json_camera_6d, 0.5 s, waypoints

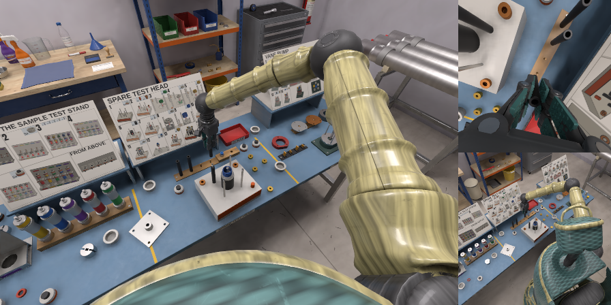R -92 -41 1017, 0 66 75, -64 -57 51, 12. Head -16 48. Camera 884, 0 -67 -74
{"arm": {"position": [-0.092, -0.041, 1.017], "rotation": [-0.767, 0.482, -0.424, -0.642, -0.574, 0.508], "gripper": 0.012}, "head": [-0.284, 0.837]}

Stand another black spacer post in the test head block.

{"arm": {"position": [-0.010, -0.084, 0.835], "rotation": [-0.358, 0.696, -0.622, -0.934, -0.265, 0.241], "gripper": 0.006}, "head": [-0.283, 0.837]}
